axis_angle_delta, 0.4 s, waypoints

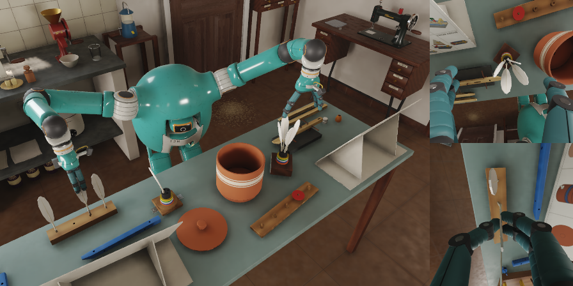R 412 -470 155, 25 5 -97, 95 21 25, 0, tips 0 -8 145, 12 6 146, -12 7 146. L 505 352 318, -1 0 -100, 0 -100 0, 126, tips 0 75 145, 12 -74 147, -12 -74 147. Base. Camera 1309 -354 1007, -70 31 -64, 40 92 0

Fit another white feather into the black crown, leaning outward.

right position: 2.0 4.6 4.1; rotation: -0.10 0.99 0.05 0.5; thumb: 0.0 1.0 -0.5; index: 0.0 -0.6 -0.3; middle: 0.0 -0.8 -0.3
left position: 0.0 0.0 0.0
base: 0.0 0.0 0.0
